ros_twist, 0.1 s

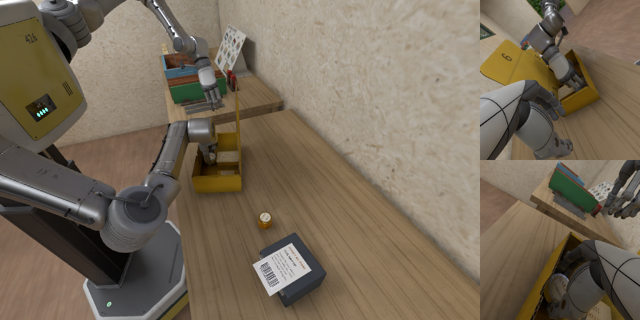R 457 166 27, -1 0 -100, -1 100 0, 44, tips 13 18 134, 26 77 135, 7 79 136, -11 47 60. L 474 362 162, 17 4 -99, -25 97 0, 43, tips 14 -21 134, 25 -80 136, 6 -80 135, -11 -81 131. Base. Camera 612 -515 614, -3 74 -67, 100 -1 -6

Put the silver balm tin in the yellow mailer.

right_twist: {linear: {x: 0.001, y: 0.001, z: -0.019}, angular: {x: 0.00, y: 0.00, z: 0.00}}
right_gripper: {position: 0.028}
right_thumb: {thumb_x: 0.000, thumb_y: 0.000, thumb_z: 0.000}
right_index: {index_x: 0.000, index_y: 0.000, index_z: 0.000}
right_middle: {middle_x: 0.000, middle_y: 0.000, middle_z: 0.000}
right_ring: {ring_x: 0.000, ring_y: 0.000, ring_z: 0.000}
left_twist: {linear: {x: 0.000, y: 0.000, z: 0.000}, angular: {x: 0.00, y: 0.00, z: 0.00}}
left_gripper: {position: 0.043}
left_thumb: {thumb_x: 0.000, thumb_y: 0.000, thumb_z: 0.000}
left_index: {index_x: 0.000, index_y: 0.000, index_z: 0.000}
left_middle: {middle_x: 0.000, middle_y: 0.000, middle_z: 0.000}
left_ring: {ring_x: 0.000, ring_y: 0.000, ring_z: 0.000}
cmd_vel: {linear: {x: 0.000, y: 0.000}, angular: {z: 0.00}}
